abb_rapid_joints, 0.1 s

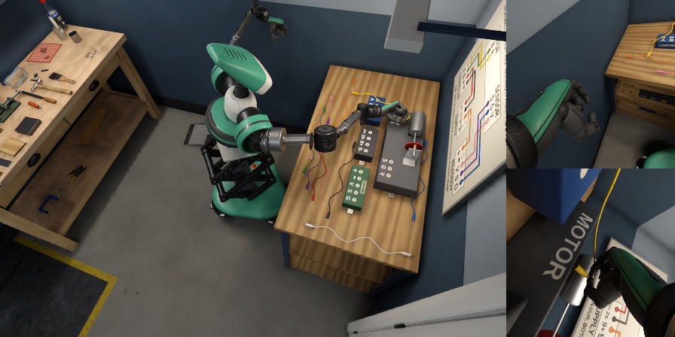R joints 113 34 -123 73 8 -56 30, 784 -328 126, 51 -85 -13, 86 51 4, 0, tips 17 37 106, 19 52 108, 7 45 63, -10 43 56, -22 41 51. L joints 23 64 35 116 85 -103 29, 423 392 218, 0 -34 -94, -100 -8 3, 9, tips 17 -30 106, 18 -64 108, 6 -43 74, -10 -40 66, -22 -39 60. Torso joints 183. Base. Camera -97 -999 1347, 7 50 -86, 94 -33 -11
T_ROB_R: MoveAbsJ [112.7,33.6,-123.0,72.9,7.9,-56.0,29.9], vmax, fine, tool0;
T_ROB_R: g_MoveTo 0.0;
T_ROB_R: Set_thumb [17.4,37.5,106.5];
T_ROB_R: Set_index [19.1,51.7,107.9];
T_ROB_R: Set_middle [6.6,45.1,62.7];
T_ROB_R: Set_ring [-9.7,42.9,56.1];
T_ROB_R: Set_little [-21.9,41.5,50.9];
T_ROB_L: MoveAbsJ [23.4,64.5,35.4,115.8,84.8,-102.7,29.3], vmax, fine, tool0;
T_ROB_L: g_MoveTo 8.9;
T_ROB_L: Set_thumb [17.2,-29.8,106.1];
T_ROB_L: Set_index [17.9,-64.3,107.6];
T_ROB_L: Set_middle [6.3,-43.3,74.3];
T_ROB_L: Set_ring [-9.8,-40.1,66.1];
T_ROB_L: Set_little [-21.7,-39.0,59.7];
Set_torso [182.8];
Set_base [0.0,0.0,0.0];

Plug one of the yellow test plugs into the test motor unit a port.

T_ROB_R: MoveAbsJ [112.7,33.3,-122.7,74.1,8.0,-57.4,29.7], vmax, fine, tool0;
T_ROB_R: Set_thumb [18.4,43.4,103.0];
T_ROB_R: Set_index [20.2,46.4,104.7];
T_ROB_R: Set_middle [6.6,45.2,62.7];
T_ROB_R: Set_ring [-9.8,43.0,55.9];
T_ROB_R: Set_little [-21.3,41.7,51.6];
T_ROB_L: MoveAbsJ [23.4,64.5,35.3,115.8,84.8,-102.7,29.3], vmax, fine, tool0;
T_ROB_L: g_MoveTo 9.2;
T_ROB_L: Set_thumb [17.3,-30.2,106.3];
T_ROB_L: Set_index [17.9,-64.4,107.7];
T_ROB_L: Set_middle [6.2,-43.4,74.9];
T_ROB_L: Set_ring [-9.9,-40.1,65.7];
T_ROB_L: Set_little [-20.9,-39.0,59.7];
Set_base [0.0,-0.1,0.0];
